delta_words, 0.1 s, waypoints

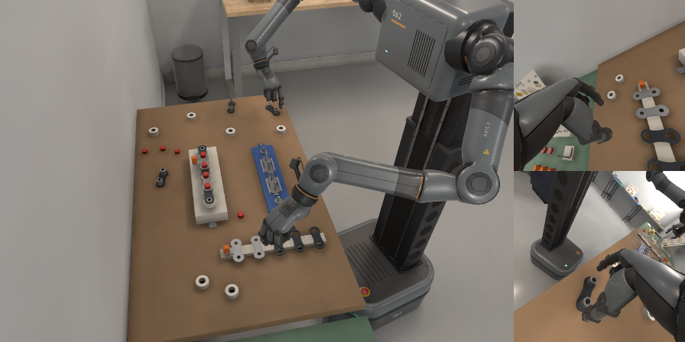R 50 959 1422, -1 100 1, 48 1 -88, 55, tips 17 -2 124, 28 94 125, 6 44 75, -13 40 66. L 42 857 648, 0 100 0, 82 0 57, 30, tips 17 -14 124, 26 -78 125, 6 -44 75, -13 -40 67. Base. Camera 1012, -1 69 72, 100 2 0

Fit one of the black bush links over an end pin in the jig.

R left 2 down 11 near 3 tipaway 0 open 1t500501500i500499500m500500500r500500500 L close 1t500500500i500501500m500500500r500500501
